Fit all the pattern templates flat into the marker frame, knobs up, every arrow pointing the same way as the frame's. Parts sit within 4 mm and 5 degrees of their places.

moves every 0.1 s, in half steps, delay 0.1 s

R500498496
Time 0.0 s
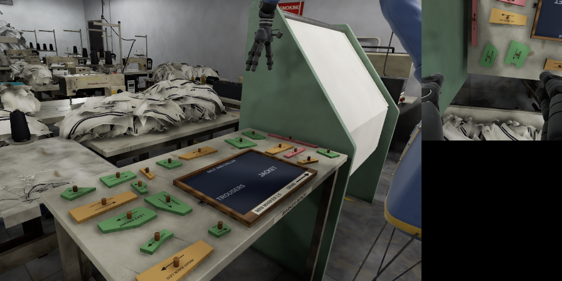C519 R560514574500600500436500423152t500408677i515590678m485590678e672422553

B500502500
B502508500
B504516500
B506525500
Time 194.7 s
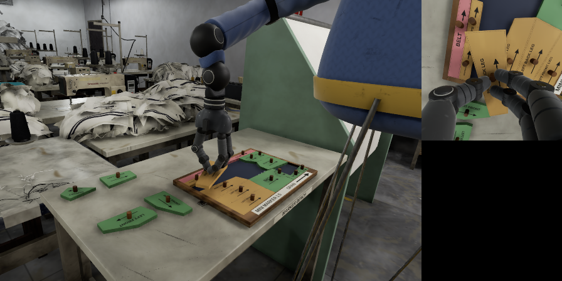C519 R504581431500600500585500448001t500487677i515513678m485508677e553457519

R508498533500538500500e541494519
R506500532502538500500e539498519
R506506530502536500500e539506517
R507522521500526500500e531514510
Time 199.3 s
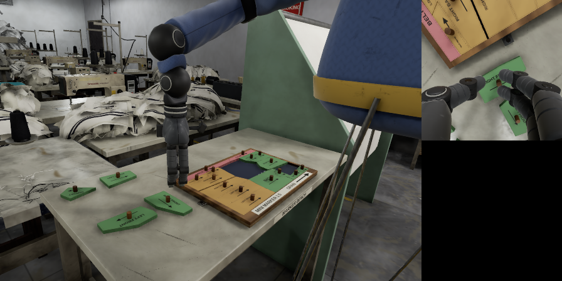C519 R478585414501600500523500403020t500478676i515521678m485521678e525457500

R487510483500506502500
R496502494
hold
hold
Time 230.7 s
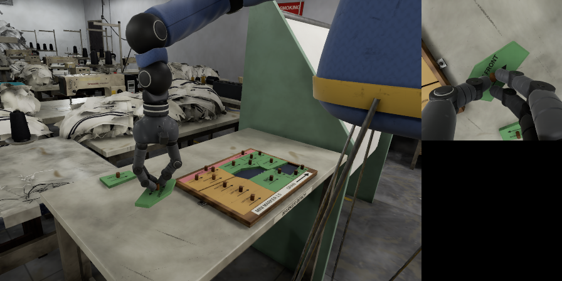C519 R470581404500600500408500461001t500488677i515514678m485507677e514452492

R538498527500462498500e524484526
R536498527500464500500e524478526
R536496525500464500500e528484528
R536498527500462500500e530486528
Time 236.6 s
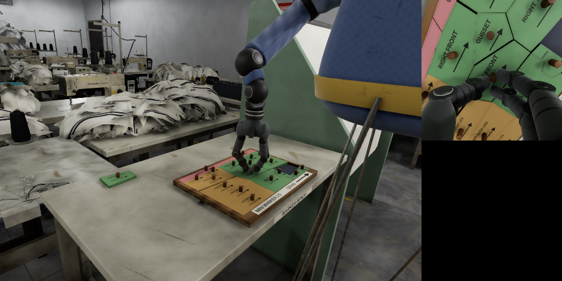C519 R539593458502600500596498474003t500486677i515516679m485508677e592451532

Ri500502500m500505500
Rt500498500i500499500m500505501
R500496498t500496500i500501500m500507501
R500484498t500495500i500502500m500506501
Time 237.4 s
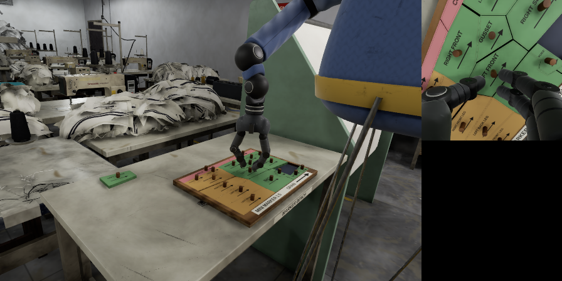C519 R537588458502600500597498475019t500478677i515520679m485520678e591447532

R405482481500492500500e415484482
R393494479500494500500e407494476
R393498479500494500500
R397498481500492500500
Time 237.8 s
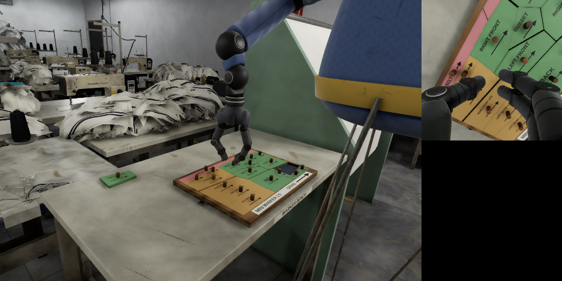C519 R518583455502600500598498479020t500478677i515520679m485521678e573443529

R397496481500492502500
R397496481500492502500
R395496479502492502500
R395498479502494502500e423498461
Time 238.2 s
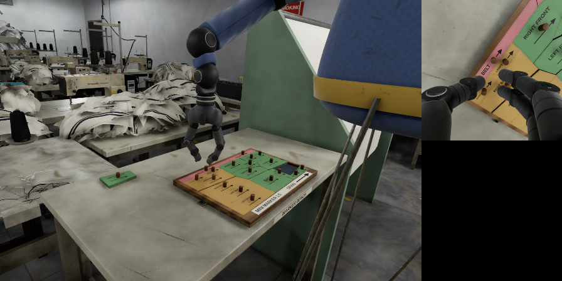C519 R496583451502600500599498485020t500478677i515520679m485521678e556444522

R393498479500494502500
R393496481500492502500
R395496481500492502500
R397498481500494502500
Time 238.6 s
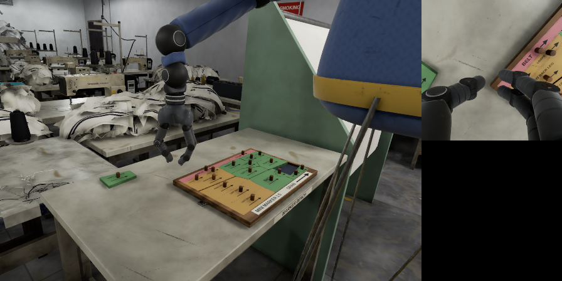C519 R472583447502600500599498490020t500478677i515520679m485521678e538443513

R397498481500494504500
R395496479502492504500
R395498481502492502500e428502439
R397510479500494502500e432508437
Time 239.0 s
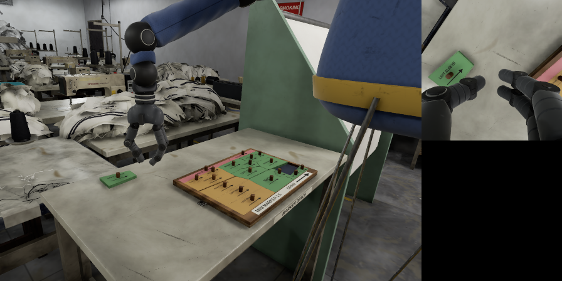C519 R450583444501600500600499495020t500478677i515520679m485521678e524445502

R405518481500494502500
R433520487
R462516493502496502500
R486510497
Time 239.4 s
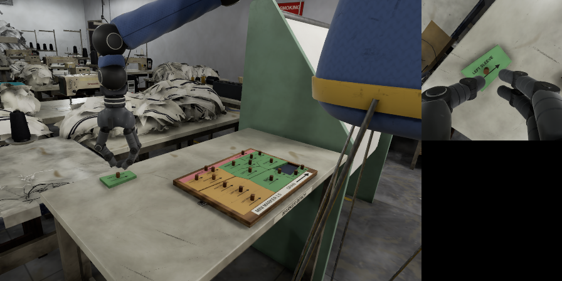C519 R430586441501600500600499500020t500478677i515520679m485521678e511447489

hold
hold
hold
R500506496
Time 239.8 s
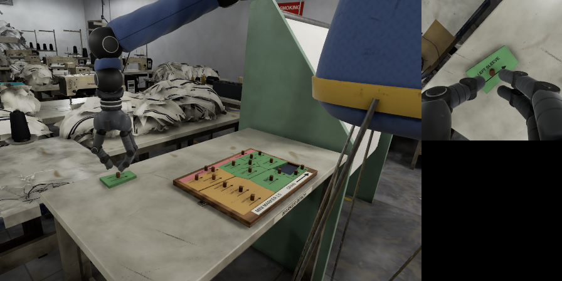C519 R428588441500600500600500501020t500478677i515520679m485521678e510448488

R500518496t500504500i500496500m500496500
R500526496t500503499i500497499m500498500
R500526498t500503500i500497499m500497500
R502520498t500502499i500497499
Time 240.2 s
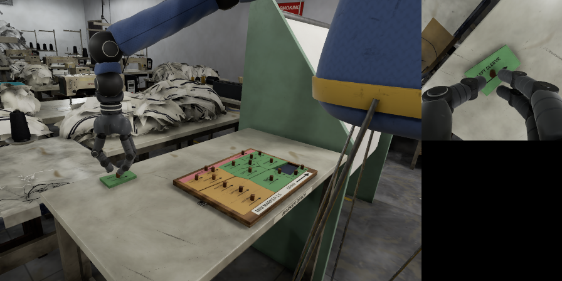C519 R428591440500600500600500501015t500480677i515518678m485519678e509450487

R502514498t500504499i500497499m500497499
Rt500501500i500499500m500499500
Ri500501500
R500498498t500502501i500497501m500497501
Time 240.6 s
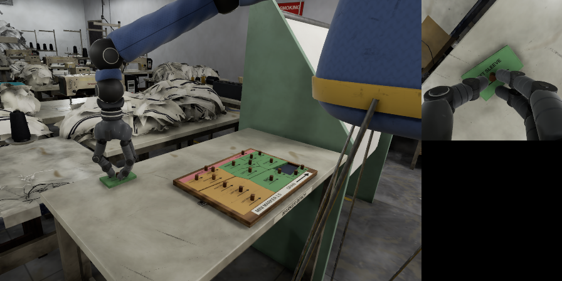C519 R428595440500600500600500501010t500483676i515515677m485517678e509453486

Rt500504500m500496500
Rt500504500i500496500m500495500
Rt500505500i500494500m500494500
Rt500499500i500499500m500495500
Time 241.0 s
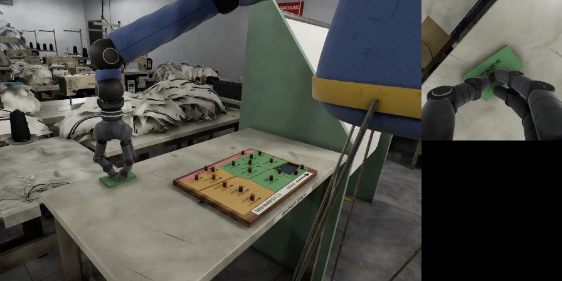C519 R428595441500600500600500501005t500486677i515514678m485513678e509453486

Rm500495500
Rt500503498i500496498m500499499
Rt500506498m500499499
hold
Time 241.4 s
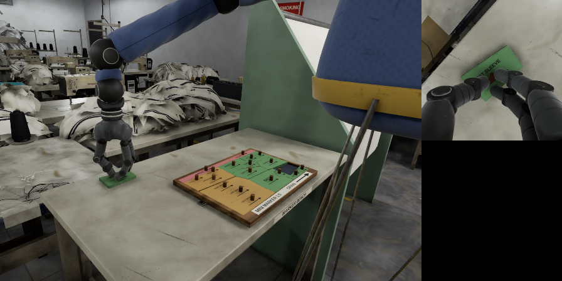C519 R428595441500600500600500501002t500485676i515513679m485508678e509453486

R500492498
R500484496i500495498
R500470496t500503499
R500462498
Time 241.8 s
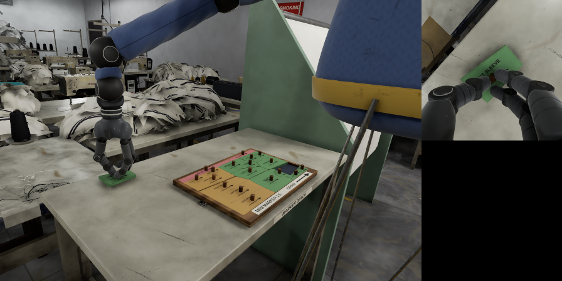C519 R428593440500600500600500501001t500487676i515513679m485508677e509452486

R500458498
R500464496
R500478496
R500492498500500500500
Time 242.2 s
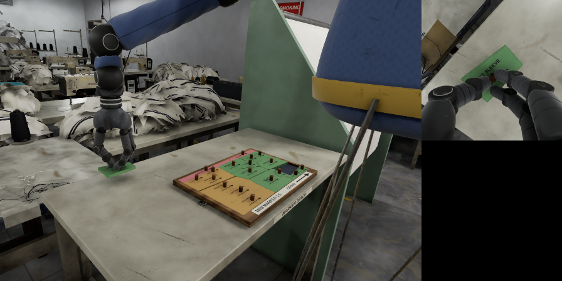C519 R428586440500600500600500501001t500487676i515513679m485508677e510447488

hold
hold
R514484499
R534472504
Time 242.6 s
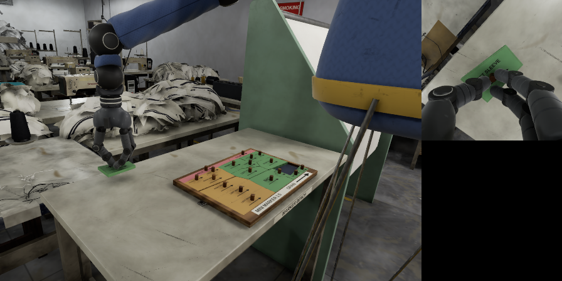C519 R428585440500600500600500501001t500487676i515513679m485508677e510447488

R565472513
R593480516
R607488519e564486561
R609496522
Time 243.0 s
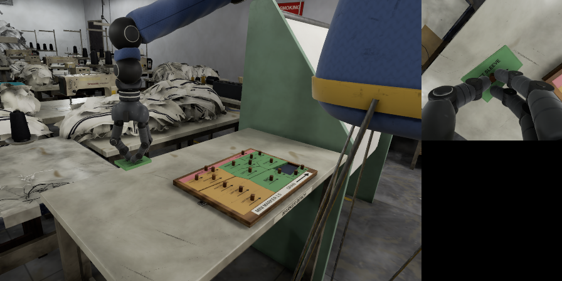C519 R444580444499600500600501501001t500487676i515513679m485508677e519443498

R609498522
R607498519
R607498517
R609498520e569494543
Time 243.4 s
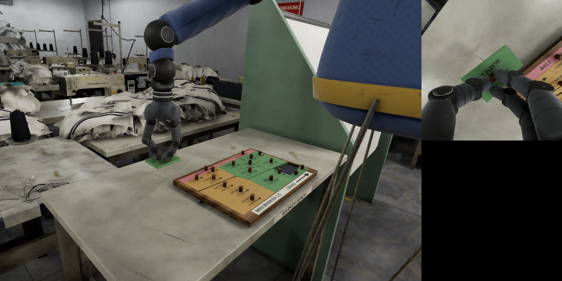C519 R467580448499600500600501501001t500487676i515513679m485508677e535441511

R611498522500500496500
R609498520
R611500520
R611498520
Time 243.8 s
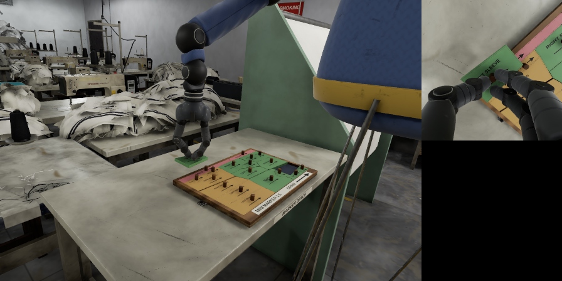C519 R491581453500600500600500500001t500487676i515513679m485508677e552440520

R609498522e592498536
R609498520e590492532
R609498520
R609498520
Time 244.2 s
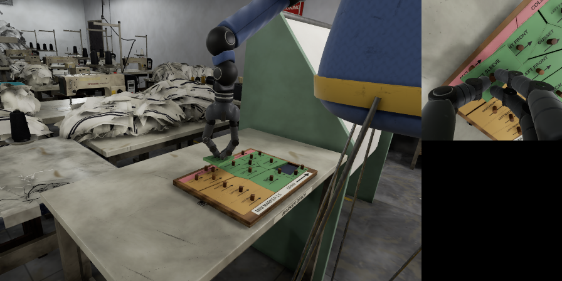C519 R515581458500600500600500500001t500487676i515513679m485508677e571439528

R609498522502500498500
R609498520
R609498520e617498516
R609498520500500498500e623494513
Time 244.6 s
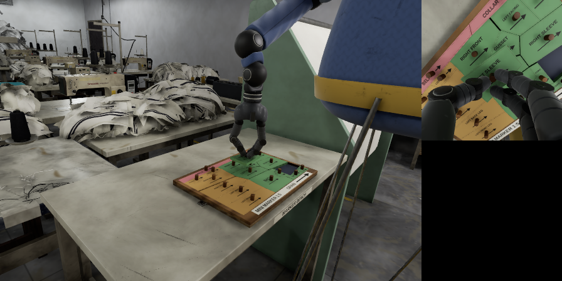C519 R539581463501600501600499500001t500487676i515513679m485508677e594439534

R609498520e630496505
R609498520e638498498
R607500519500500498500e643498492
R601506519e643504484
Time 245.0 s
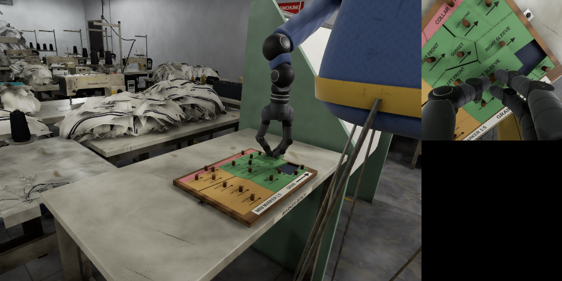C519 R563581468501600501600499501001t500487676i515513679m485508677e621439535

R573522513e616526480
R544536507e584546480
R520534501e547542485
R504524498e529530492
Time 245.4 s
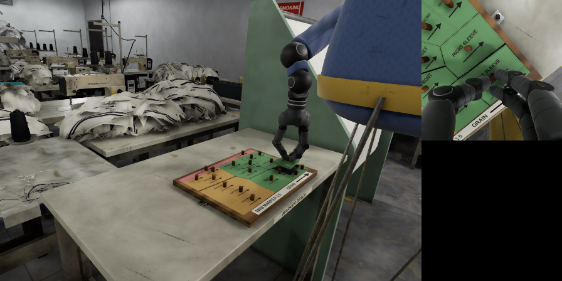C519 R577587470502600500600498501001t500487676i515513679m485508677e644444531

R498510498
hold
hold
hold
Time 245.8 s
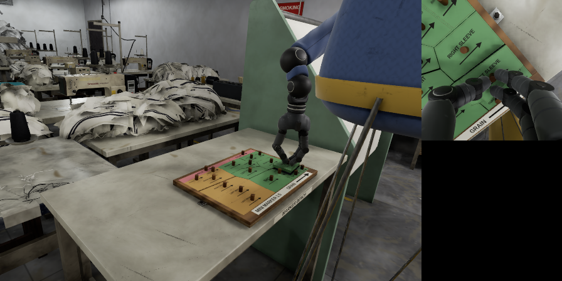C519 R577589471502600501600498501001t500487676i515513679m485508677e647448530

hold
hold
hold
R498496498
hold
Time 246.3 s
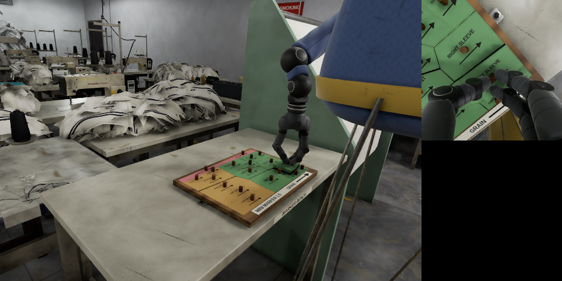C519 R577589471502600501600498501001t500487676i515513679m485508677e647448530

hold
hold
R500498496502498502500
R500502496e525514492
R500504498e531518492
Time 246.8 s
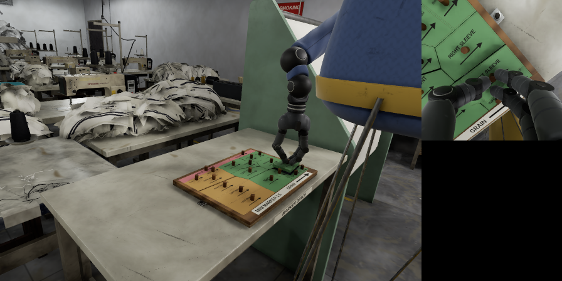C519 R577589471502600501600498501001t500487676i515513679m485508677e647448530

R502504498e523512494
R500506498e516510495
R498510498e512506499
R498512496
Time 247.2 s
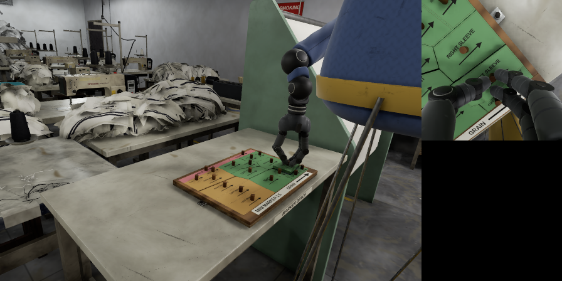C519 R577591471501600501600499502001t500487676i515513679m485508677e650451529

R500510496
hold
hold
hold
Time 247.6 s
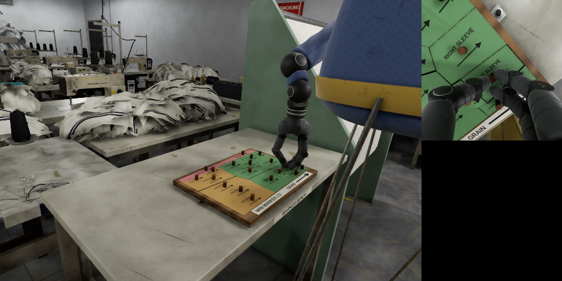C519 R577593471501600501600499501001t500487676i515513679m485508677e649452529

Rt500501500i500497499
Rt500501500i500499500
Rt500499500i500502500m500502500
Rt500497500i500503500m500503500
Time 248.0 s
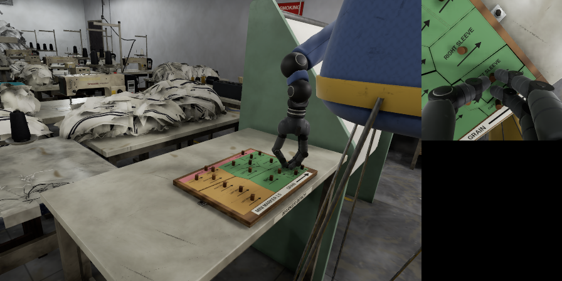C519 R577593471501600501600499501002t500486677i515514679m485508677e649452529

Rt500496500i500504500m500505500
hold
Ri500501500m500505501
Rm500504501
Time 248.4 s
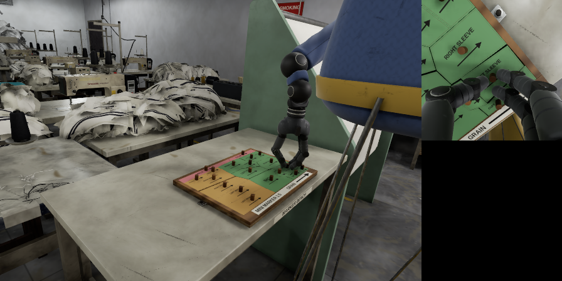C519 R577593471501600501600499502009t500483677i515517679m485512677e649452529

R500492498t500496500i500503500m500507501
R500482498i500503499m500506500
R498464498t500493500i500506499m500508500
R498446502t500486500i500513500m500514500
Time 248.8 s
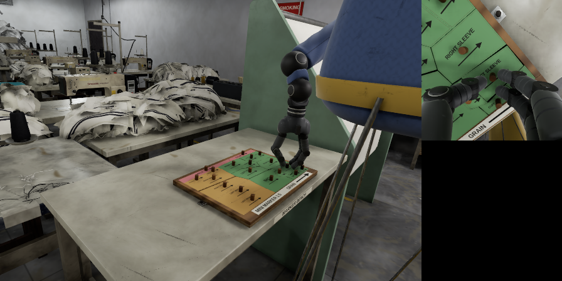C519 R577592471501600501600499502016t500480677i515519679m485518678e650452529

R495434510t500480500i500520500m500520500
R488430521m500517500
R482428529e526458500
R482430535e524460498
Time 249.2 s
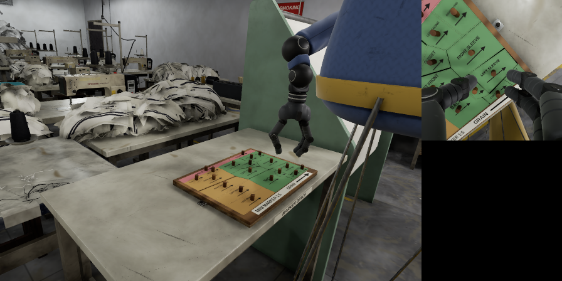C519 R575579474501600501600499502052t500462677i515536678m485536678e654446529

R482430535e524466496
R482432533e520470495
R486442527e518474495
R491462515e512482497
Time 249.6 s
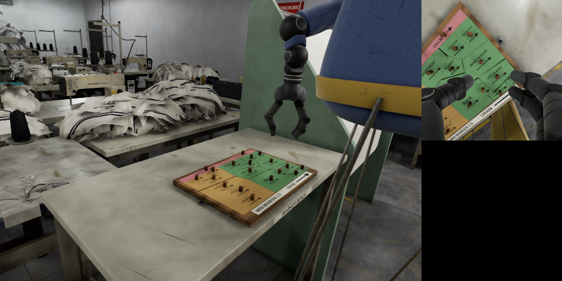C519 R571564481501600501600499501059t500458677i515540678m485540678e658438528

R496480506
hold
R498496498502500500500
R500498496
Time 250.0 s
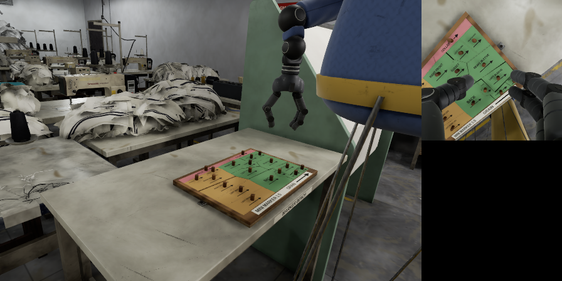C519 R570559484501600501600499501059t500458677i515540678m485541678e658435528

hold
hold
hold
hold
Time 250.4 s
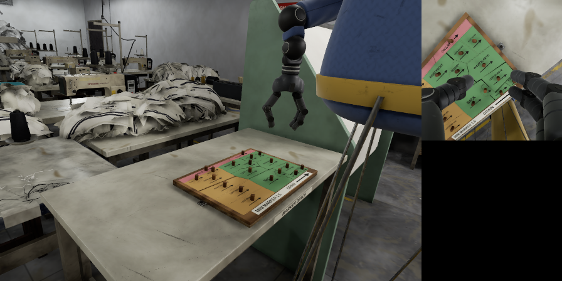C519 R570559484501600502600499501059t500458677i515540678m485541678e658435528

hold
hold
hold
hold
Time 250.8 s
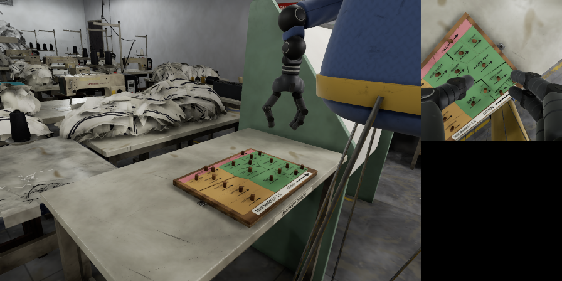C519 R570559484501600502600499501059t500458677i515540678m485541678e658435528

hold
hold
hold
hold
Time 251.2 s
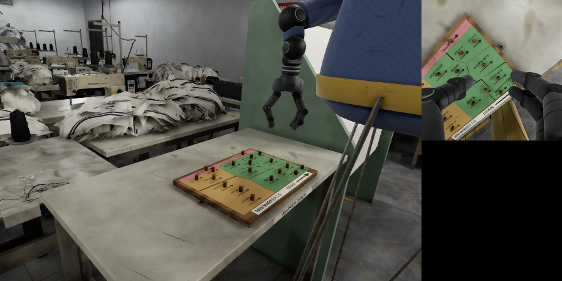C519 R570559484501600502600499501059t500458677i515540678m485541678e658435528

done
